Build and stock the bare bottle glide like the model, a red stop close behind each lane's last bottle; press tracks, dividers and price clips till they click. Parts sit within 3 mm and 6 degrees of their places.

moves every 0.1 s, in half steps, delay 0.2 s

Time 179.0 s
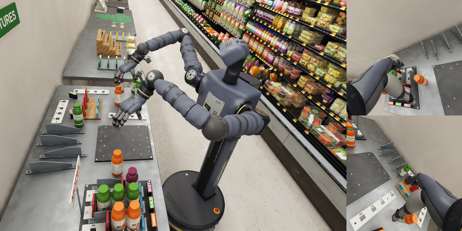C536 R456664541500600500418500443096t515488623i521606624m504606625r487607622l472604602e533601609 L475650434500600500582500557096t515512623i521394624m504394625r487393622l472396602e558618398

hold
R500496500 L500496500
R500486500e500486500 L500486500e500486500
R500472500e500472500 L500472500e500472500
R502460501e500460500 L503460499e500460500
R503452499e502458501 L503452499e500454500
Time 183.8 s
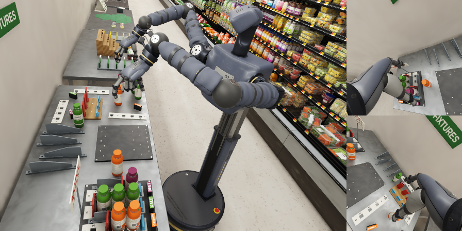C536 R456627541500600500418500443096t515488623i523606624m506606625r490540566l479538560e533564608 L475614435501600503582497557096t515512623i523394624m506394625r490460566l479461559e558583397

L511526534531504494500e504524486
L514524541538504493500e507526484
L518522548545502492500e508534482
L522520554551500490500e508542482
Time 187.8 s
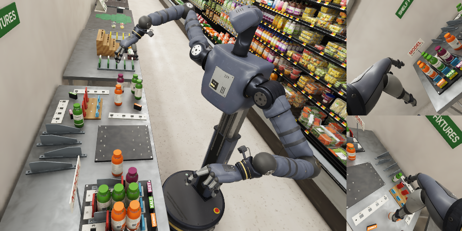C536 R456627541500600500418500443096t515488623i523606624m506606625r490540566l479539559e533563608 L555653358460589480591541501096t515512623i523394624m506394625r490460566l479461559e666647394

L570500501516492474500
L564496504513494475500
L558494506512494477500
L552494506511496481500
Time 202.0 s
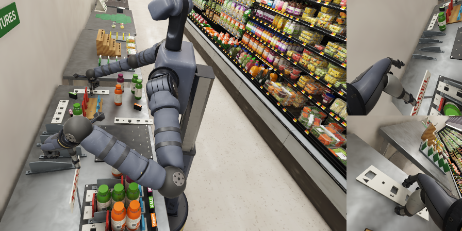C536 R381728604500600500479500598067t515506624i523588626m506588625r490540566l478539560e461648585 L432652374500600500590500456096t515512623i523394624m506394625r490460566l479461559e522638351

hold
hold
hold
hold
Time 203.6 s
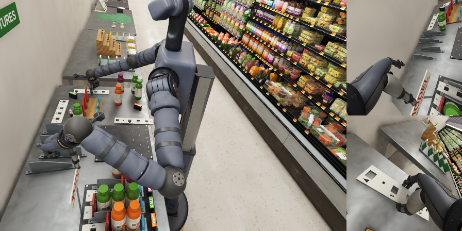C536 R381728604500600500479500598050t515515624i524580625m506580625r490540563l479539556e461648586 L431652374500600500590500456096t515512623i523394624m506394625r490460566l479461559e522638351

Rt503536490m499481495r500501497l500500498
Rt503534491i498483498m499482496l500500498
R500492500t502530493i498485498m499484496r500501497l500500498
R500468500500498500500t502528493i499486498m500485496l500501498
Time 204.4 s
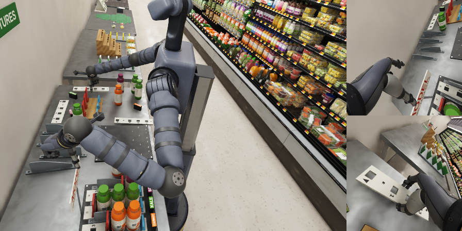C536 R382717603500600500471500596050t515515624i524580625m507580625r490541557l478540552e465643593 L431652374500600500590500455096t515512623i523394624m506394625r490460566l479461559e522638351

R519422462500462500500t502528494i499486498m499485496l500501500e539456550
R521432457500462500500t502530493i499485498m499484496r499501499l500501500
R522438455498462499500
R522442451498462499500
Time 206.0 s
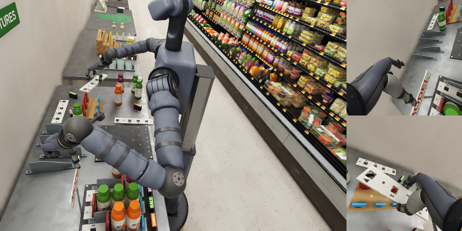C536 R404679555499600500401499515050t515515624i523580625m506580625r489543556l478542551e483624611 L431652374500600500590500456096t515512623i523394624m506394625r490460566l479461559e522638351

R537510412498462499500
R538514410500462500500
R538518410500462500500
R539520408500462500500
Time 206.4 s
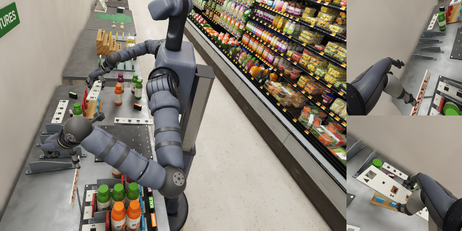C536 R412681536500600500401500487050t515515624i523580625m506580625r489543556l478542551e480629608 L431652374500600500590500456096t515512623i523394624m506394625r490460566l479461559e522638351

R543524410498462499500
R545524410498462499500e470530469
R547528409500462500500e467532466
R549530410500462500500
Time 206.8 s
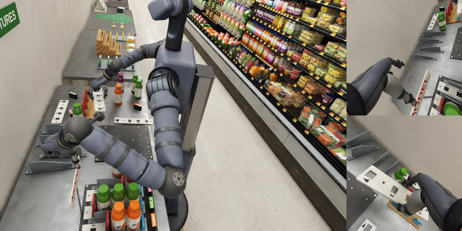C536 R421686517500600500408500460050t515515624i523580625m506580625r489543556l478542551e474637602 L431652374500600500590500456096t515512623i523394624m506394625r490460566l479461559e522638351

R553534412500462500500
R555538413500462500500
R557542416498464499500
R560546420498464499500
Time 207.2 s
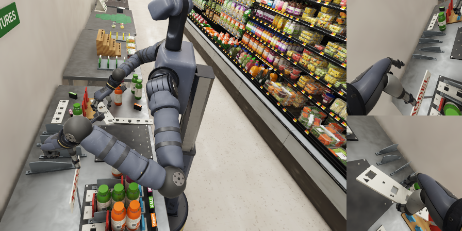C536 R432693498500600500424500436050t515515624i523580625m506580625r489543556l478542551e468645593 L431652374500600500590500456096t515512623i523394624m506394625r490460566l479461559e522638351

R561548422500466500500
R564552426500466500500e486538448
R564552430498466499500e487532450
R559550437498464499500
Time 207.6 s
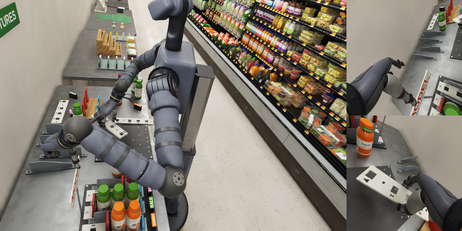C536 R445704481500600500443500418050t515515624i523580625m506580625r489543556l478542551e464655581 L431652374500600500590500456096t515512623i523394624m506394625r490460566l479461559e522638351

R553546445500462500500
R545540452500462500500
R538532460500462500500
R530526467498462499500
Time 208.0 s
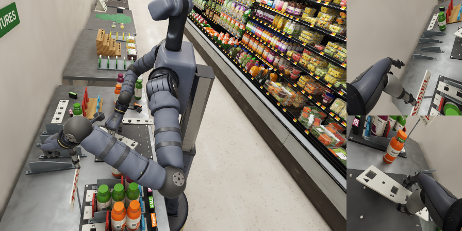C536 R457714468500600500467500406050t515515624i523580625m506580625r489543556l478542551e461659572 L431652374500600500590500456096t515512623i523394624m506394625r490460566l479461559e522638351

R525522474498462499500
R517516481500464500500
R513512486500464500500
R511508490500464500500
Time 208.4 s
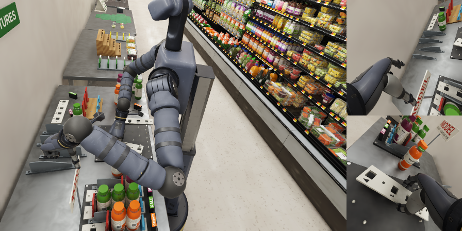C536 R462719462500600500495500400050t515515624i523580625m506580625r489543556l478542551e455657565 L431652374500600500590500456096t515512623i523394624m506394625r490460566l479461559e522638351

R507506494500470500500e460464478
R501502498498480499500e470470484
R500500500499486497500
hold
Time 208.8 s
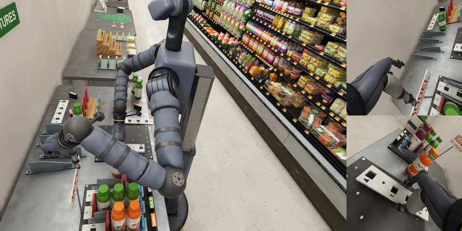C536 R464720461500600500516500401050t515515624i523580625m506580625r489543556l478542551e447650561 L431652374500600500590500456096t515512623i523394624m506394625r490460566l479461559e522638351

R502498501500498500500
R500498500
hold
hold
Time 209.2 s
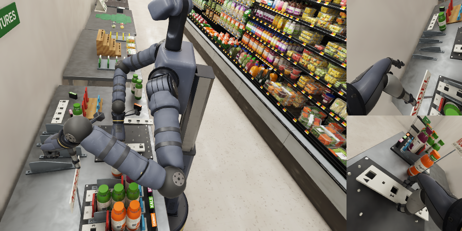C536 R464720461500600500520499402050t515515624i523580625m506580625r489543556l478542551e446649560 L431652374500600500590500456096t515512623i523394624m506394625r490460566l479461559e522638351

R499500502502498501500
R501502503
R501506503
R502510501
R500512500499500502500
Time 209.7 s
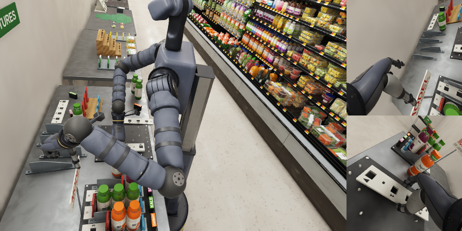C536 R464721461500600500520500402050t515515624i523580625m506580625r489543556l478542551e446649560 L431652374500600500590500456096t515512623i523394624m506394625r490460566l479461559e522638351

R500512500
R500514500
R500512500
R500508500
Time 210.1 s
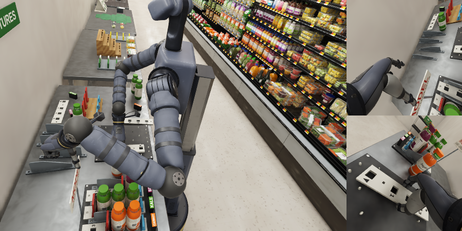C536 R464724461499600500520500402050t515515624i523580625m506580625r489543556l478542551e447650559 L431652374500600500590500456096t515512623i523394624m506394625r490460566l479461559e522638351

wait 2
Rt500515498i499493499m500492498
R500504500t500499500i500499500m500499500
Rt500499500i500502500m500501500
Rt500498500i500503500m500503500
Rt500498500i500504500m500504500
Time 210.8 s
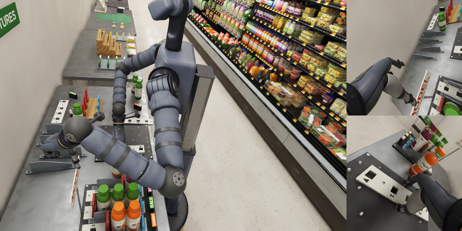C536 R464724461499600500521500402054t515512624i523581625m506581625r489543556l478542551e447651559 L431652374500600500590500456096t515512623i523394624m506394625r490460566l479461559e522638351

R499500502t500494500i500506500m500507500r500499502l500499501
R499492502t500495500i500507500m500507500r501497503l501498505
R502482501501500498500t500497500m500506500r500498506l501499503
R504480500t500501500i500499500m500499500r500499504l501498505
R505486498t500501500i500497500m500497500l501499504
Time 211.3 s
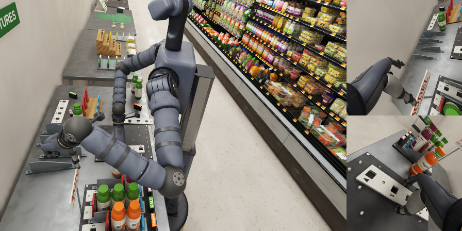C536 R464724461499600500521500402066t515507624i523588625m506588625r490541558l478540554e447650559 L431652374500600500590500456096t515512623i523394624m506394625r490460566l479461559e522638351

R503492499r500500502
Rr500500502
Rm500499500r500500502l500500502
Rr500500502
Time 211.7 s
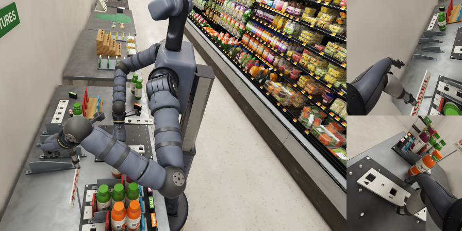C536 R464721461500600500520500402063t515508624i523586625m506586625r490540562l479539558e446650560 L431652374500600500590500456096t515512623i523394624m506394625r490460566l479461559e522638351

Rt500504500i500496500m500496500r500500503
Rt500512500i500488500m500488500
Rt500512500i500488500m500488500
Rt500511500i500488500m500488500
Rt500508500i500495500m500495500
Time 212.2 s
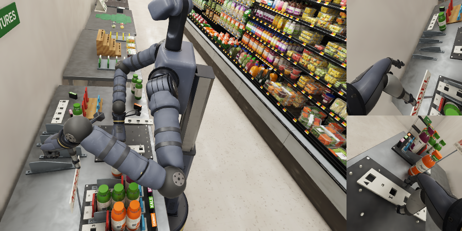C536 R464721461500600500520500402049t515515624i523578625m506578625r490540566l478539560e446650560 L431652374500600500590500456096t515512623i523394624m506394625r490460566l479461559e522638351

Rt500502500i500495500m500495500
Rt500503500
Rt500503499m500497499
Rt501514497i499493499m500493498r500500497l501500498
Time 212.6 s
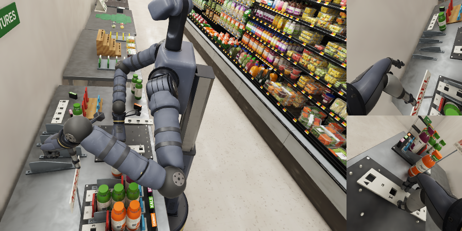C536 R464721461500600500521500402032t515523624i523570625m506569625r490540566l478539560e446650560 L431652374500600500590500456096t515512623i523394624m506394625r490460566l479461559e522638351

Rt500503500i500498500m500498500r500500499l501500500
R500502500t500498501i500501500m500502501r500500501
Rl500500501
Rr500500501
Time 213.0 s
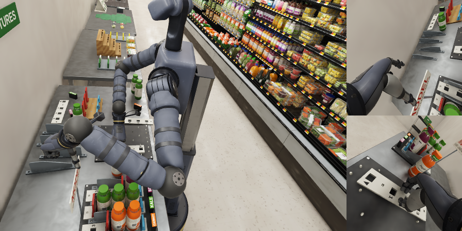C536 R464721461500600500521500402019t516531623i523565625m506565624r490540565l479539559e446650560 L431652374500600500590500456096t515512623i523394624m506394625r490460566l479461559e522638351

hold
hold
R500502500
R500504500
R502510501
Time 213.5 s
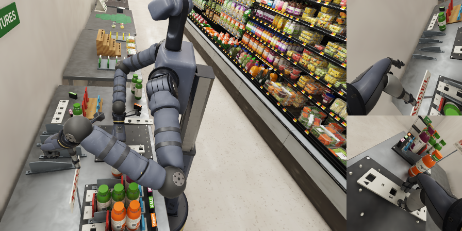C536 R464721461500600500520500402027t515526624i523568625m506568625r490540566l479539560e446650559 L431652374500600500590500456096t515512623i523394624m506394625r490460566l479461559e522638351

R502516501
R501522503
R499530502i501501500
Rt500501500i501502501
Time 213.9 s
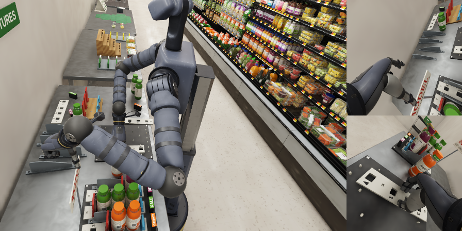C536 R465722461500600500521500402028t515525624i523567625m506567625r490540566l479539560e447650559 L432652374500600500590500455096t515512623i523394624m506394625r490460566l479461559e522638351

Ri501503501m500502501
R500528504
Rt499503500i501504501
Rt499498500i501510501m501508501
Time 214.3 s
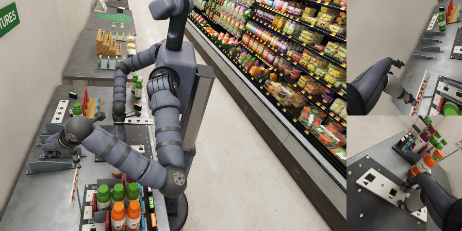C536 R465722460500600500521500402028t515524624i524566625m506567625r490540566l479539560e446650559 L432652374500600500590500455096t515512623i523394624m506394625r490460566l479461559e522638351

R499528506t499488500i500521500m501519500
R499524506t499476500i501532499m501530499
R499516506500506500500t499465499i501541497m500537498
R499506508500514500500t500461498i500521498m499518499
R494500513500526500500t500463496i499501501m499502501
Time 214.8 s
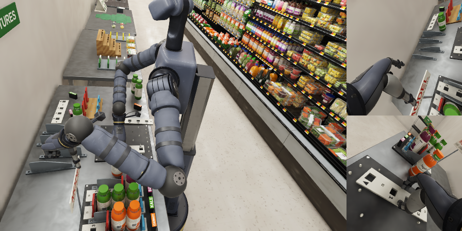C536 R465722460500600500520500402054t515521623i524590625m507590625r490540566l479539560e447651559 L432652374500600500590500456096t515512623i523394624m506394625r490460566l479461559e522638351

R492486507497534501500t500497500i499492503m500493502
R490482507498538499500t500510502i500493502
R487478505500538500500
R482472505500538500500t500507501m500499500
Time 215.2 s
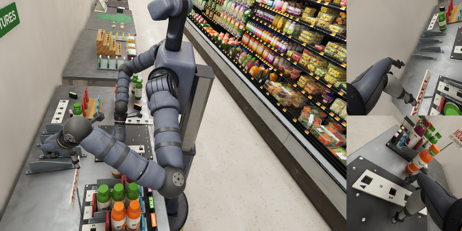C536 R463721462500600500500500400096t515487622i524599625m506598625r490540566l479539560e455657564 L431652374500600500590500455096t515512623i523394624m506394625r490460566l479461559e522638351

R477466507500540500500
R473460512500540500500
R467452514499538502500
R462444516499538502500
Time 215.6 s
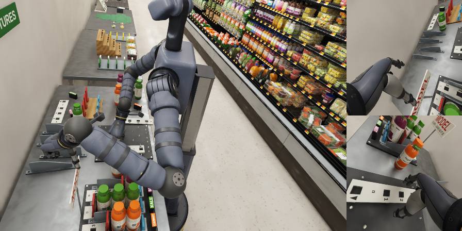C536 R459715463501600500471500404085t515497624i524596626m507597625r490540566l479539560e461661567 L431652374500600500590500455096t515512623i523394624m506394625r490460566l479461559e522638351

R458438516502538501500e493494501
R452430518502538501500e483488499
R445422519500538500500
R440420526500538500500
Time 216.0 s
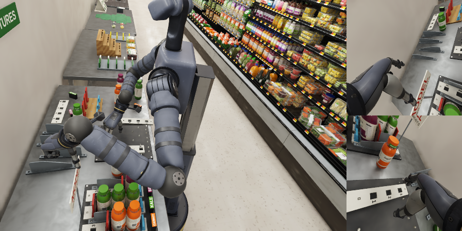C536 R451702467500600500446500416085t515497624i524596626m507597625r490540566l479539560e461661568 L432652374500600500590500456096t515512623i523394624m506394625r490460566l479461559e522638351

R434418530500536500500
R429424536502532501500
R423430540502530501500
R419440545500526500500e475460517
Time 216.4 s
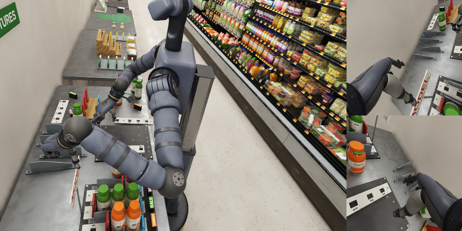C536 R437685473500600499425500434085t515497624i524596626m507597625r490540566l479539560e455656568 L431652374500600500590500456096t515512623i523394624m506394625r490460566l479461559e522638351

R414450549500522500500e480456526
R411462557500516500500
R411474561500510500500
R410486565
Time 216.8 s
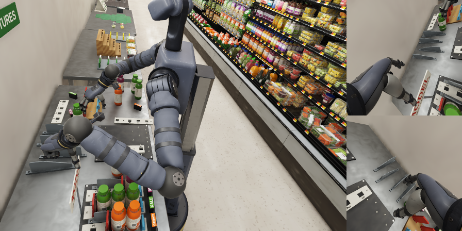C536 R420673482500600500414500449085t515497624i524596626m507597625r490540566l479539560e451647573 L431652374500600500590500456096t515512623i523394624m506394625r490460566l479461559e522638351

R410496565
R410510565502502501500
R411518566501504503500
R414528564499508502500
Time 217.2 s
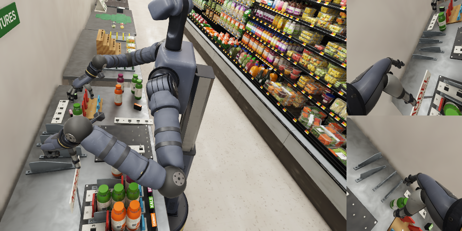C536 R400671496501600500413500451085t515497624i524596626m507597625r490540566l479539560e453642581 L431652374500600500590500456096t515512623i523394624m506394625r490460566l479461559e522638351

R416536565499510502500
R421546563500512500500
R425554560500514500500
R428560558499516502500
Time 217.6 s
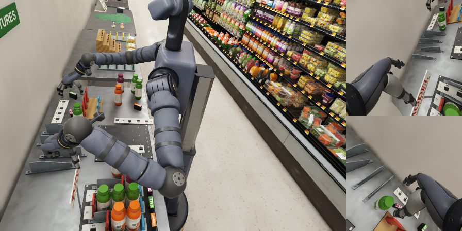C536 R382677510500600500410500457085t515497624i524596626m506597625r490540566l479539560e454641583 L431652374500600500590500456096t515512623i523394624m506394625r490460566l479461559e522638351

R431566557501518503500e493508486
R434572554502518501500
R438576551502516501500
R443584544499516502500
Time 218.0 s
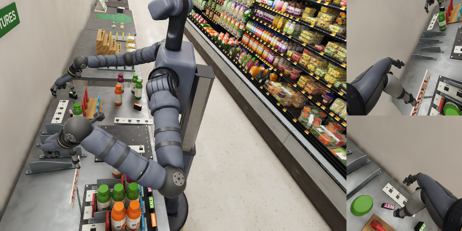C536 R366690523500600500405500468085t515497624i524596626m506597625r490540566l479539560e452643579 L431652374500600500590500456096t515512623i523394624m506394625r490460566l479461559e522638351

R450588539499514502500
R462592531501512503500
R473588521501508503500
R487568510
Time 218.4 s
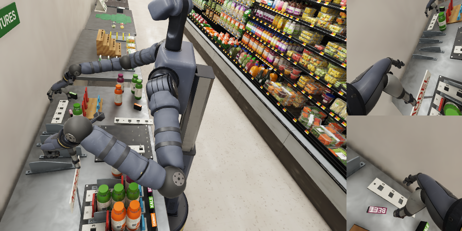C536 R355708532501600499402500478085t515497624i524596626m506597625r490540566l479539560e449647570 L431652374500600500590500456096t515512623i523394624m506394625r490460566l479461559e522638351

R495544502500502500500
R498522499
R501510498
hold
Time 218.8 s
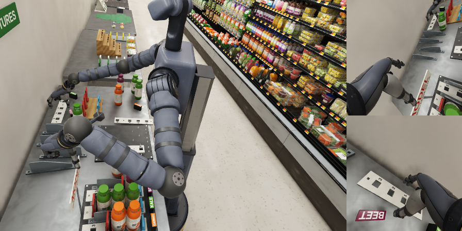C536 R352721534500600500402500481085t515497624i524596626m506597625r490540566l479539560e448650564 L431652374500600500590500456096t515512623i523394624m506394625r490460566l479461559e522638351

hold
R500500500
hold
R500502500t500505500i500496500m500496500
R500514496t500512500i500488500m500488500
R501528494t500512500m500488500
